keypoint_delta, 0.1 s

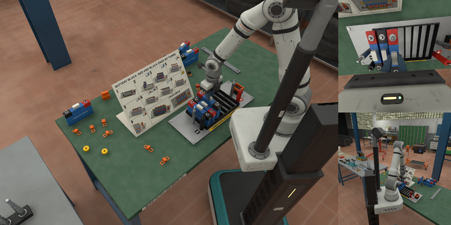R 196 971 929, 0 100 0, 76 0 66, 16. Base. Camera 1117, -1 76 65, 100 1 0

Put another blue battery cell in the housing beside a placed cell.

R499503499506500505494500494 B500500500
